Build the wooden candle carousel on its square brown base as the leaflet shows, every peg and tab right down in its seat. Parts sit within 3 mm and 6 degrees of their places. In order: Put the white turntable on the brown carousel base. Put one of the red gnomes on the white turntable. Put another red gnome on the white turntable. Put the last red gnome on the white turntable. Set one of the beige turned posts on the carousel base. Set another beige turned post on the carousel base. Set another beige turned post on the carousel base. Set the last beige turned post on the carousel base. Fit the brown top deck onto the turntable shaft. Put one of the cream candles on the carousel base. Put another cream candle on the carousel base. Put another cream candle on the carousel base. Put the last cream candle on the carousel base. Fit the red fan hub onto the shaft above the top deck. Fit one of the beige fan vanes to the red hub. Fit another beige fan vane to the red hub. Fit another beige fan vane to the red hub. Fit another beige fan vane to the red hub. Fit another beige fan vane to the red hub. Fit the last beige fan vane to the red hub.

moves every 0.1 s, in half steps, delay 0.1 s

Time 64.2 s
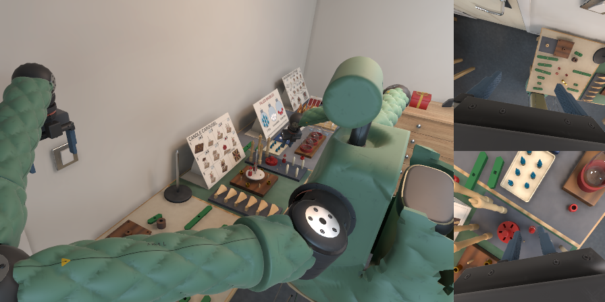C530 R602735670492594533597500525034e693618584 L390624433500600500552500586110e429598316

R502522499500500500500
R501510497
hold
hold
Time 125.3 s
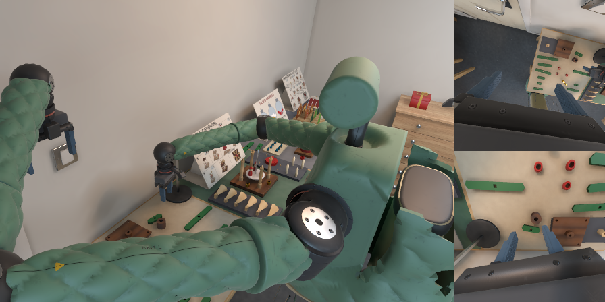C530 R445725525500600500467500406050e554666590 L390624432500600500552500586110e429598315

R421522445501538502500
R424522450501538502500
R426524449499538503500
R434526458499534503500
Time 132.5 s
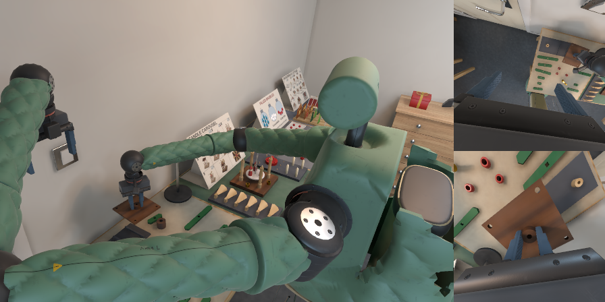C530 R423723508499600500413500450027e532672574 L390624433500600500552500586110e429598316

R606468551499530498500
R605472549499530498500
R603472550499528498500
R606474551499528498500e589490548
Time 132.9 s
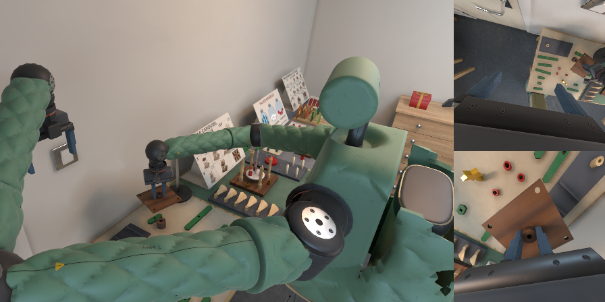C530 R444716518499600500405499469027e551672586 L390624432500600500552500586110e429598315

R606474551500528500500
R609472551500530500500
R609474551499528498500
R607476553499528498500
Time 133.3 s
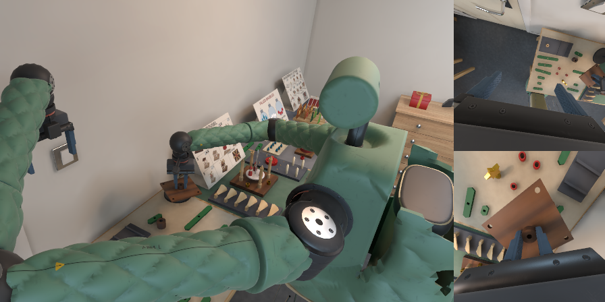C530 R465711529499600500401499489027e572670597 L390624432500600500552500586110e429598315

R607478553499528498500
R603476550502526499500
R606476551502526499500
R609478551499528498500
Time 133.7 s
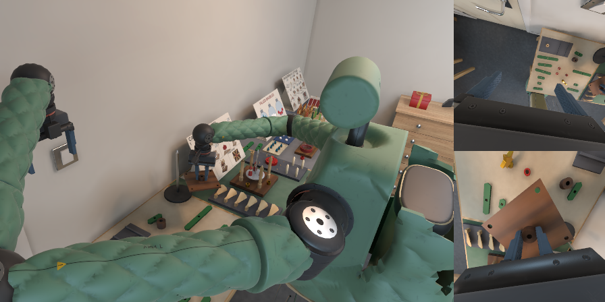C530 R487707539499600500400499509027e595666603 L390624432500600500552500586110e429598315

R606478551497528499500e618458516
R610478553500528500500e622450511
R609478551500528500500
R609478551499528498500
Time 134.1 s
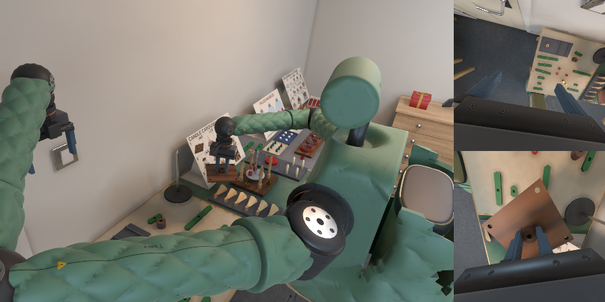C530 R508702550499600500404499528027e621657607 L390624433500600500552500586110e429599315

R605480549499526498500
R606480551502528499500
R605480549500528500500
R606480551500528500500
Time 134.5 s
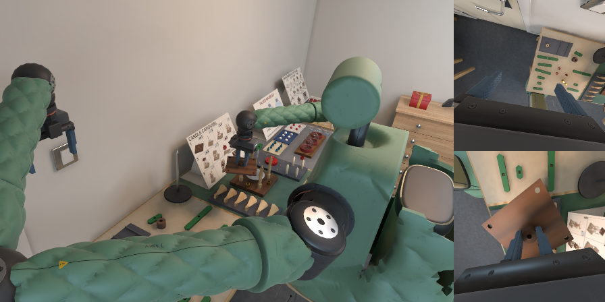C530 R530699560500600500411500546027e649644605 L390624433500600500552500586110e429599316

R606482551500528500500
R607484550500528500500
R603484548500528500500
R596486543500526500500
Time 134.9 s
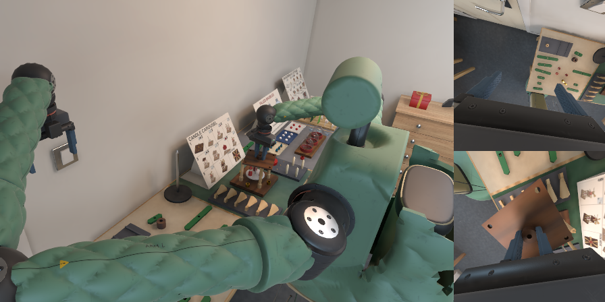C530 R552696571499600500423499563027e676625595 L390624433500600500552500586110e429599316

R582490538499524498500
R572492533502520499500e555456457
R561496528502518499500
R553500524500514500500
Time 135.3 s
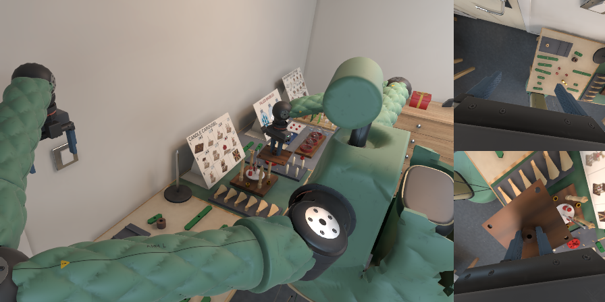C530 R570694580500600500435500576027e693610583 L390624433500600500552500586110e429599316

R540506516500508500500
R527514511
R515526504
R504532499
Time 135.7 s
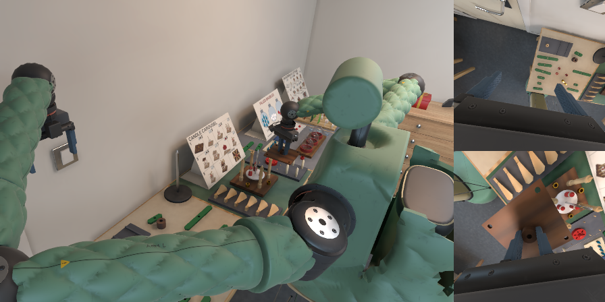C530 R578696584499600500440499580027e700603577 L390624433500600500552500586110e429599316

R501530497
R501524497
hold
R502500496
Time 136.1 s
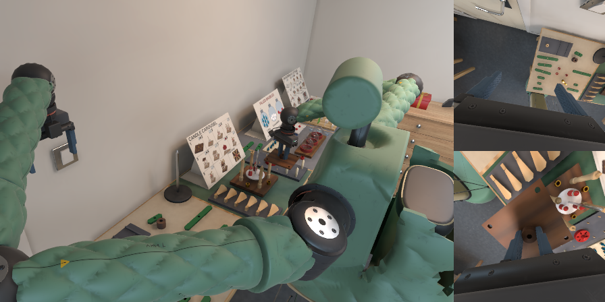C530 R579703584499600500440500580027e698604578 L390624433500600500552500586110e429599316

hold
hold
hold
hold
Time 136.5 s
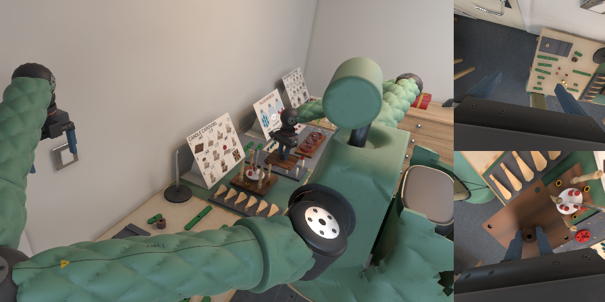C530 R579703584499600500440499580027e698604578 L390624433500600500552500586110e429599316

R499496498
R498496497
hold
hold
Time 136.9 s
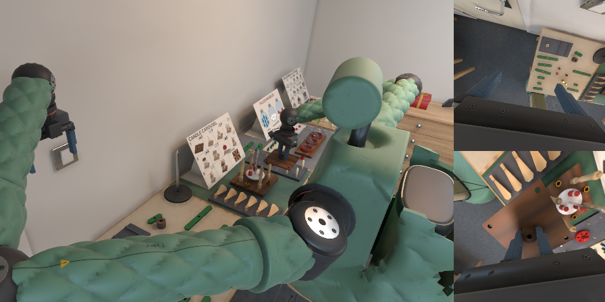C530 R578703584499600500440499580027e698605579 L390624433500600500552500586110e429599316

hold
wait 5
R487498516
R472498537
R457500557
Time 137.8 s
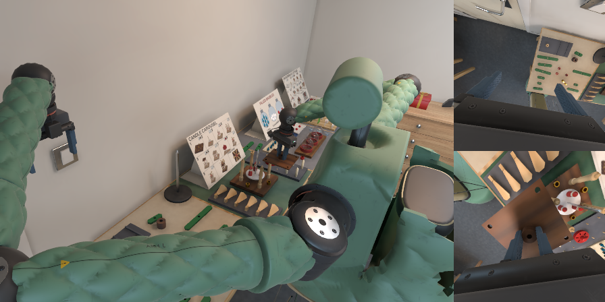C530 R576703588500600500440500580027e695607581 L390624433500600500552500586110e429599316

R449500567
R445500575
R446498574
R446498574
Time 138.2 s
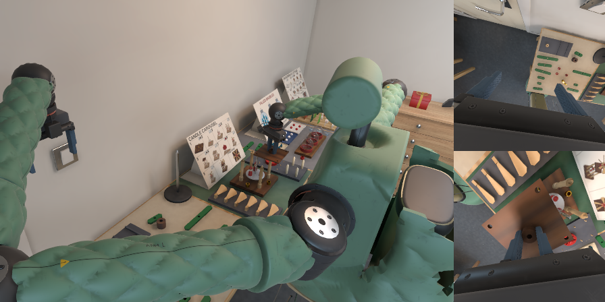C530 R566704601500600500440500580027e689613587 L390624433500600500552500586110e429599316

R445498572
R454498561
R463502548
R478510528
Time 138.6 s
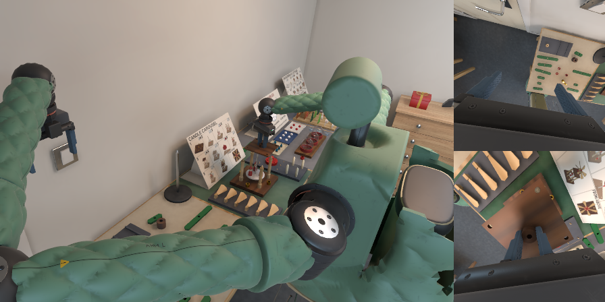C530 R556705615500600500440500580027e679623593 L390624433500600500552500586110e429599316

R491518511
R500520500
R502516496
R502512496
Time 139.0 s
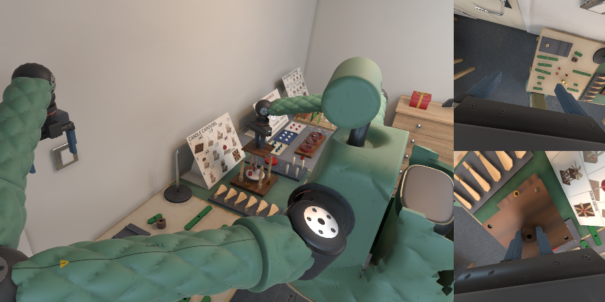C530 R554709618500600500440500580027e676626595 L390624433500600500552500586110e429599316

R501510497
R501506497
hold
hold
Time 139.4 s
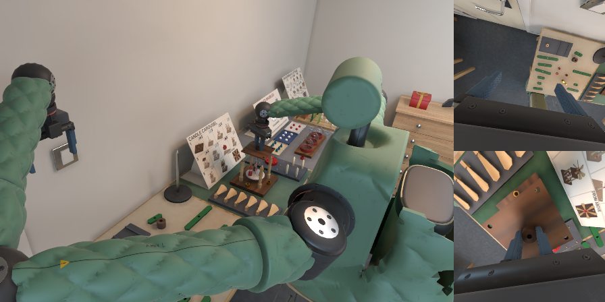C530 R554711618500600500440500580027e675627595 L390624433500600500552500586110e429599316

R501496497
R501498497
R501512497
R501528497
R501538497
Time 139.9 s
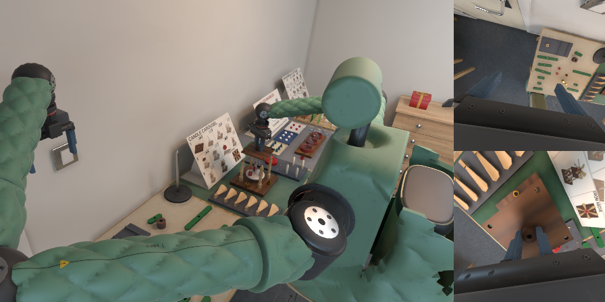C530 R554714618499600500440499580027e675627596 L390624433500600500552500586110e429599316

R501536497
R501528497
R502520496
R502516496
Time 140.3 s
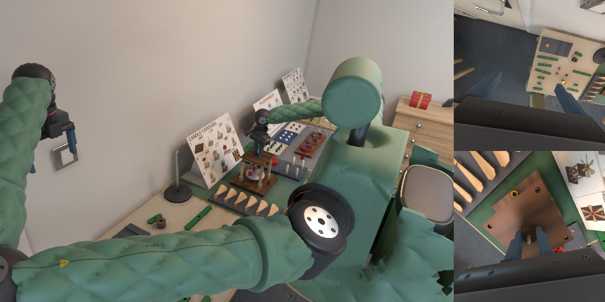C530 R554722618500600500440500580027e673629596 L390624433500600500552500586110e429599316

R502514496
R501516497
R501514497
R501508497
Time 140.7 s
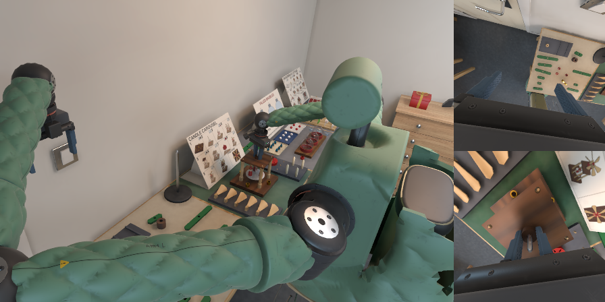C530 R554726618500600500440500580027e673631597 L390624433500600500552500586110e429599316

hold
hold
R502502499501500502517
hold
hold
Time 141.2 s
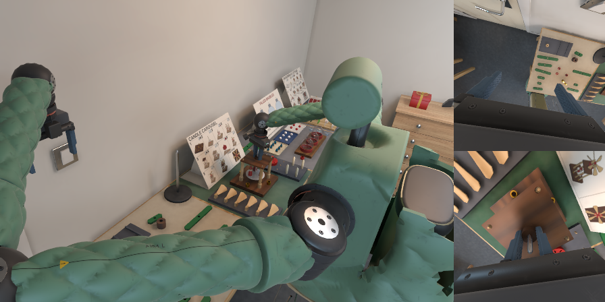C530 R554726618500600500440500580027e672631597 L390624433500600500552500586110e429599316

hold
hold
hold
R501478497
R501460497
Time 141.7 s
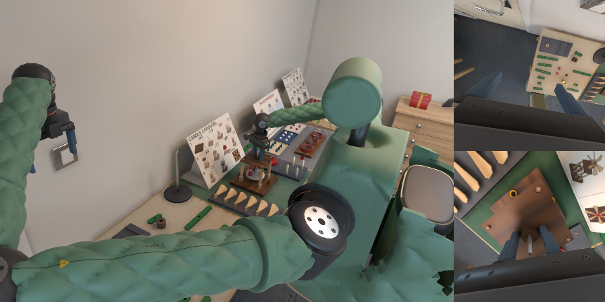C530 R554726618500600500440500580044e672631597 L390624433500600500552500586110e429599316

R506454501
R512460506500500500486
R520468518498500501500
R527476528496498505500
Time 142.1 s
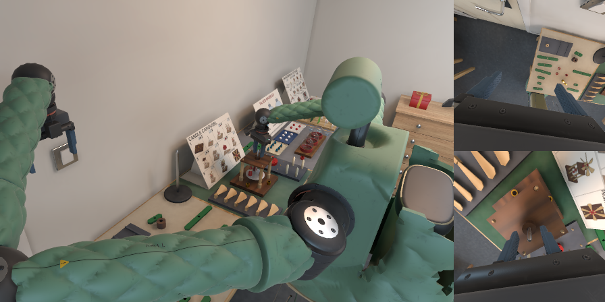C530 R555719619499600500440500580044e675628596 L390624433500600500552500586110e429599316

R535486544494496509500
R543492558491494511500
R548500562489494512500
R554506560490494514500
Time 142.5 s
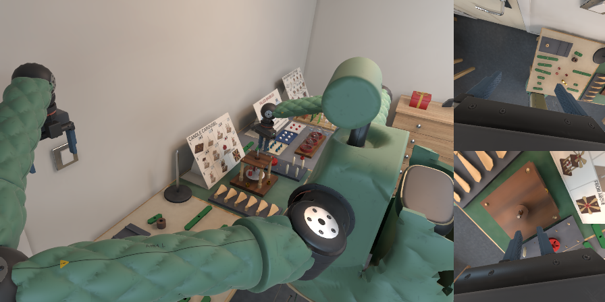C530 R561716628494600496438500578030e680622593 L390624433500600500552500586110e429599316

R557512548490494514500
R561516536490494514500e518494490
R569520523489494512500
R572522513489494512500
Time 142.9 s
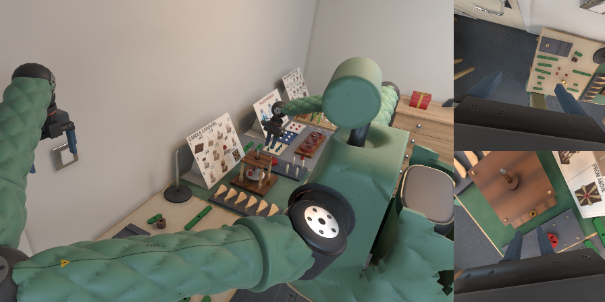C530 R573719639485598487435500576030e685618590 L390624433500600500552500586110e429599316

R580532500487494514500
R581534495489494512500
R575532489491496511500
R568530489491496508500
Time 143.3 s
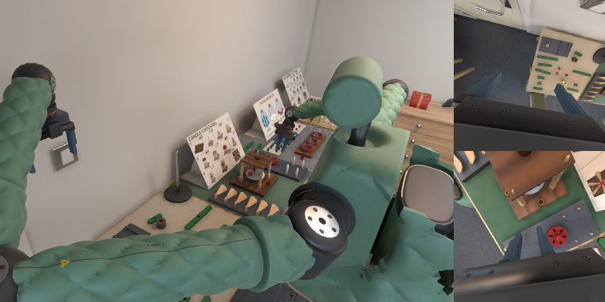C530 R588726640477595478431500573030e691613585 L390624433500600500552500586110e429599316

R555530491
R542528498497498502500
R526530499
R512534499
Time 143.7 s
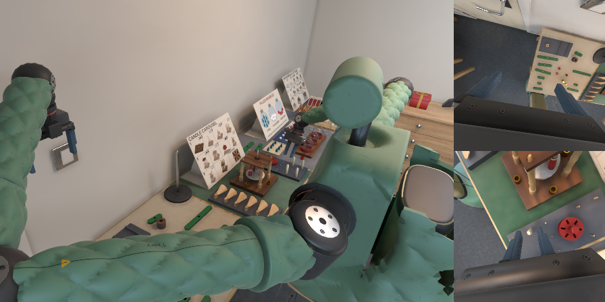C530 R600733639473593474430500571030e693610583 L390624433500600500552500586110e429599316

R502530496
R502522499
R501510497
hold
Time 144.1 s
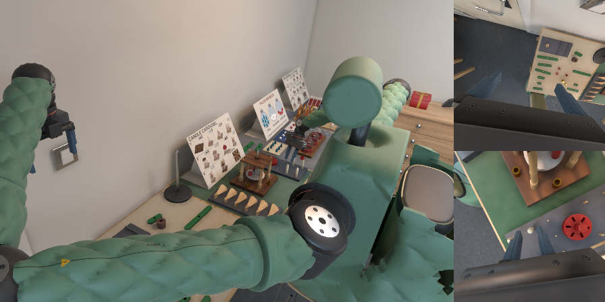C530 R602739639473593473430500571030e691612585 L390624433500600500552500586110e429599316

hold
hold
hold
hold
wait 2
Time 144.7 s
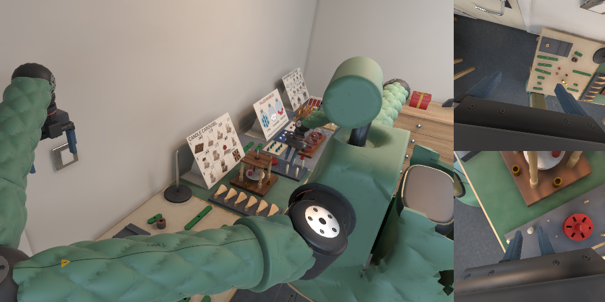C530 R601740639473593473430500571030e691613585 L390624433500600500552500586110e429599316

hold
R502510496
R502526496
R501536494
R501536497
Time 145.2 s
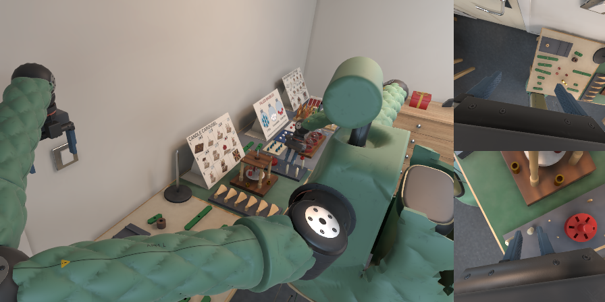C530 R601745639473593473430500571030e689615587 L390624433500600500552500586110e429599316

R502530499
R501524497
R501518497
R501516497
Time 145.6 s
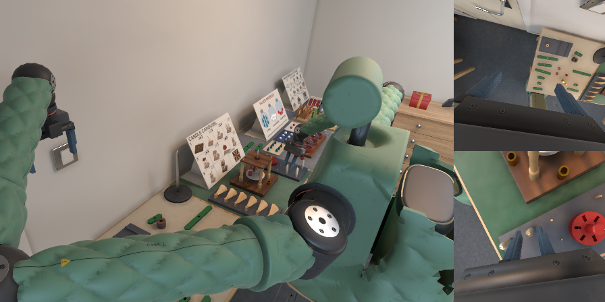C530 R601751639473593473430500571030e688617588 L390624433500600500552500586110e429599316

hold
hold
hold
R501496497500500500470
hold
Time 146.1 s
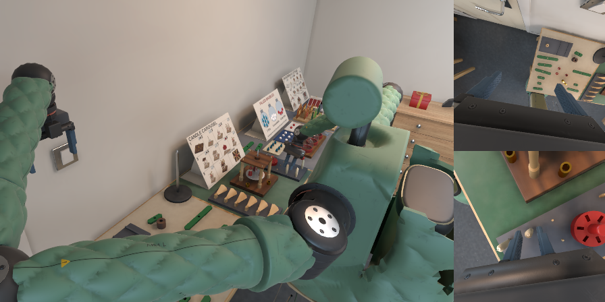C530 R602753639473593473430500571030e687618589 L390624433500600500552500586110e429599316

hold
hold
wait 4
R501490497
R501482497
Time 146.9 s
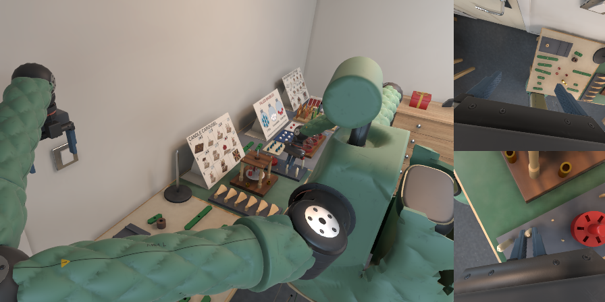C530 R601753639473593473430500571012e687618589 L390624433500600500552500586110e429599316

R502476499
R502470499
R501458497
R498440497e513492491
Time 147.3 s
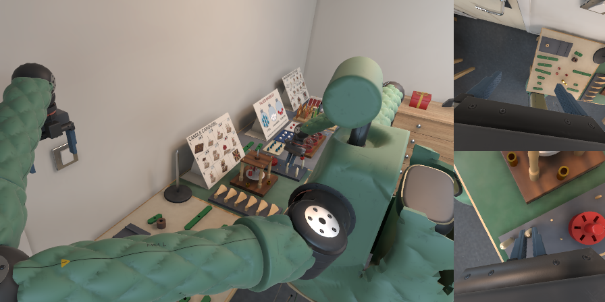C530 R602748639473593473430500571012e689615587 L390624433500600500552500586110e429599316

R485422496500496500500
R468410496500492500500
R449406494500488500500
R436410496500486500500
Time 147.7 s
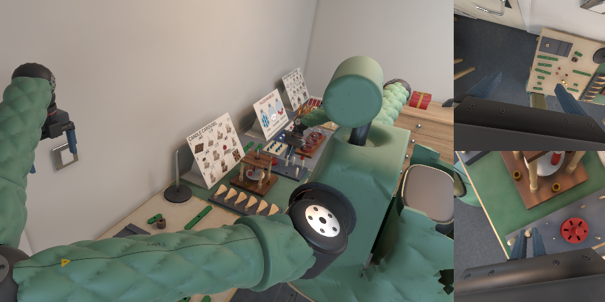C530 R598734639474593473428500569012e692612584 L391624433500600500552500586110e429598316

R429414496500484500500
R428420494500484500500
R432432493500486500500
R439442493498488501500
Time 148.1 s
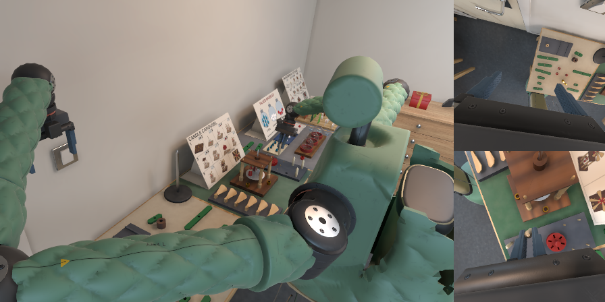C530 R583716638478593470420500560012e689614587 L390624433500600500552500586110e429598316

R447452493499488503500
R454464493501490502500
R462476495500492500500
R468486496500492500500
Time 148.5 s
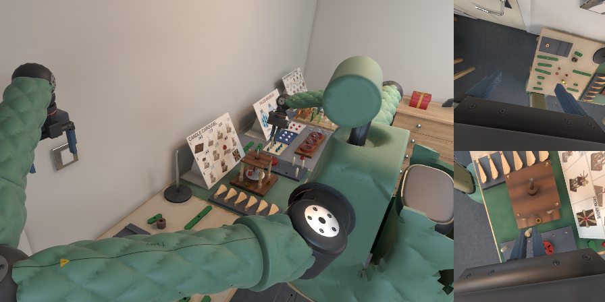C530 R573708637479593469416500555012e686617589 L390624433500600500552500586110e429598316

R476502497500494500500
R485516496
R493536497
R499550498
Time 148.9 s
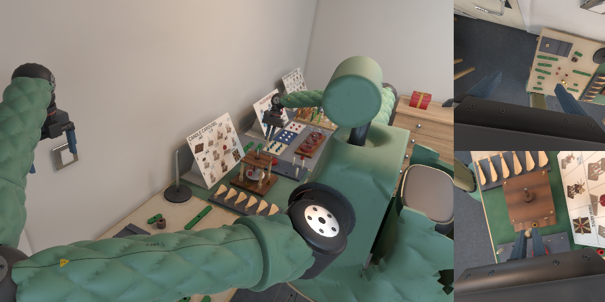C530 R567709637481593467414500551012e682620592 L390624433500600500552500586110e429598316

R501568497
R502580496
R502580496
R502570499
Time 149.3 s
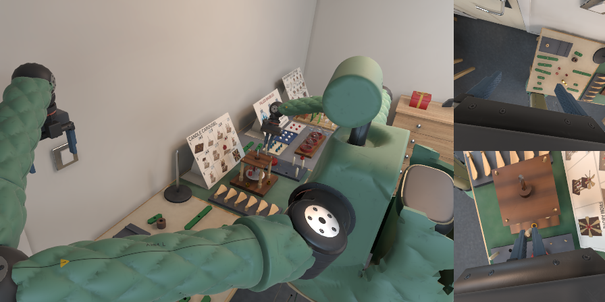C530 R567723637481592467414500551012e679624594 L390624433500600500552500586110e429598316

R501558497
R501546497
R502532499
R501522497
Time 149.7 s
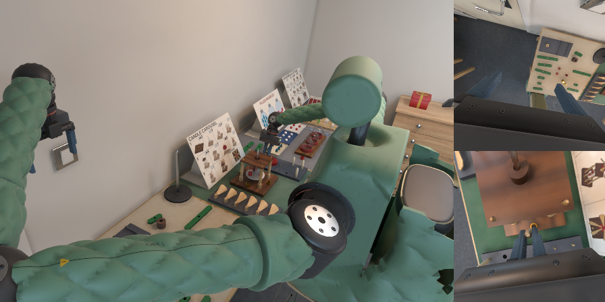C530 R567736637481592467414500551012e675628595 L390624433500600500552500586110e429598316

R501510497
R501500497
hold
hold
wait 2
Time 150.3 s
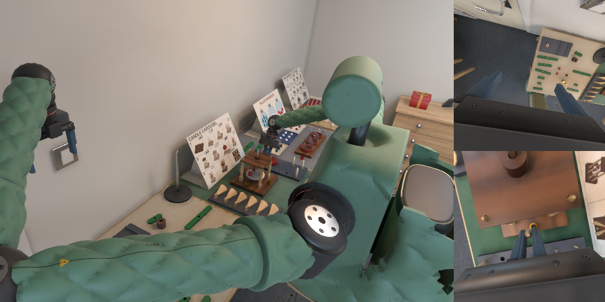C530 R567739637481593467414500551012e674630596 L390624433500600500552500586110e429598316

hold
hold
hold
R502494496
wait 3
R489504495
R482512491
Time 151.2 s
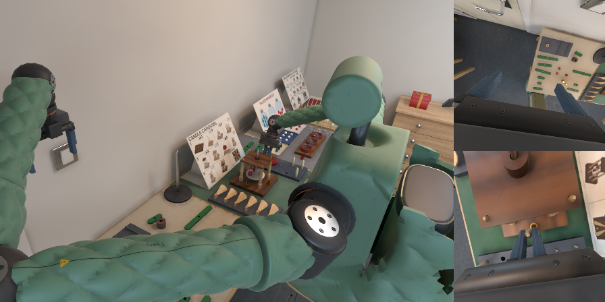C530 R567739637481593468414500551012e674630596 L390624433500600500552500586110e429598316

R484516491
R495514496
R501514497
R501512497
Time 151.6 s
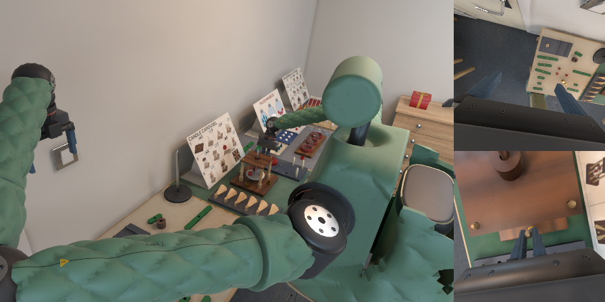C530 R565743636481593467414500551012e672632597 L390624433500600500552500586110e429598316

R501512497
R501514497
R502516496
R502514496
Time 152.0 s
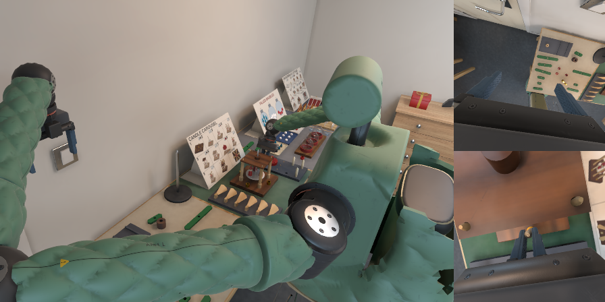C530 R564746636480593468414499551012e671633597 L390624433500600500552500586110e429598316

R502508496
hold
hold
R502498496500500500510
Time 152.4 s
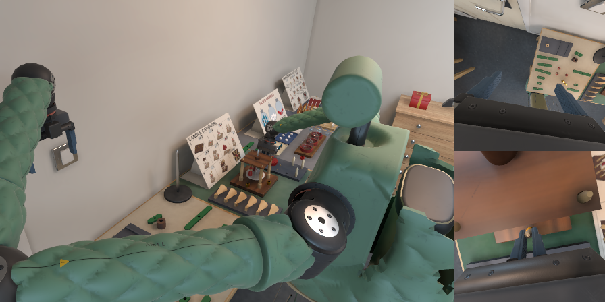C530 R565748636480593468414499551012e671634597 L390624433500600500552500586110e429598316

hold
hold
hold
R501496497
hold
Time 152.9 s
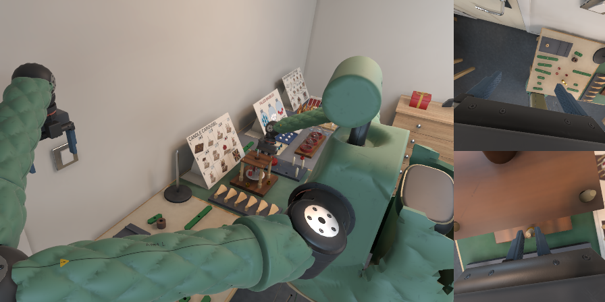C530 R565748636480593468414500551022e671634597 L390624433500600500552500586110e429598316

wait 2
R501478497
R501458497
R501442497
R501440497
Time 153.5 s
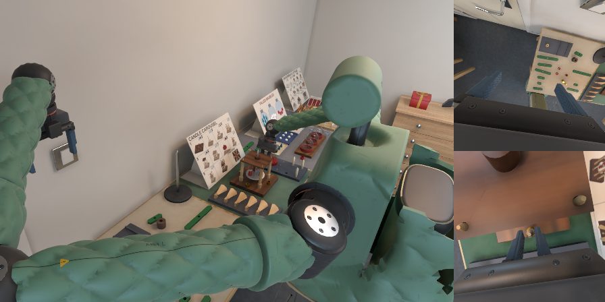C530 R565745636480593468414500551022e672633597 L390624433500600500552500586110e429598316

R501430497
R501424497
R502424499
R501432497
